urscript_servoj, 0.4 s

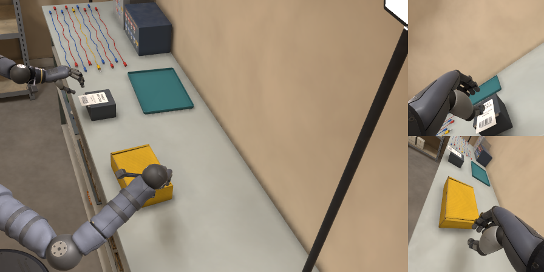R joints 69 68 -46 82 106 -81 -40, 549 -397 155, 6 7 -100, 61 78 9, 22, tips 15 28 124, 21 65 125, 4 65 126, -12 66 121, -28 68 109. L joints 113 71 -113 132 20 -48 84, 554 220 180, 61 -12 -79, -77 15 -62, 30, tips 15 -24 124, 21 -69 125, 4 -69 125, -13 -70 122, -28 -72 109. Torso joints 614. Base. Camera -9 -1273 1260, 50 59 -64, 81 -58 10
servoj([1.2066, 1.1853, -0.7955, 1.4347, 1.8432, -1.4111, -0.6900]) # right
rq_move(197) # right
set_thumb([0.015, 0.028, 0.124]) # right
set_index([0.021, 0.065, 0.125]) # right
set_middle([0.004, 0.065, 0.126]) # right
set_ring([-0.012, 0.066, 0.121]) # right
set_little([-0.028, 0.068, 0.109]) # right
servoj([1.9694, 1.2377, -1.9683, 2.3047, 0.3459, -0.8411, 1.4698]) # left
rq_move(175) # left
set_thumb([0.015, -0.024, 0.124]) # left
set_index([0.021, -0.069, 0.125]) # left
set_middle([0.004, -0.069, 0.125]) # left
set_ring([-0.013, -0.070, 0.122]) # left
set_little([-0.028, -0.072, 0.109]) # left
set_torso([0.614])
set_base([0.000, 0.000, 0.0000])

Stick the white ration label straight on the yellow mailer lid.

servoj([1.2061, 1.1882, -0.7944, 1.4416, 1.8443, -1.4110, -0.6861]) # right
set_index([0.021, 0.064, 0.126]) # right
set_middle([0.004, 0.065, 0.125]) # right
servoj([1.9732, 1.2465, -1.9674, 2.3128, 0.3488, -0.8415, 1.4646]) # left
rq_move(176) # left
set_middle([0.004, -0.070, 0.125]) # left
set_base([-0.001, 0.000, -0.0032])
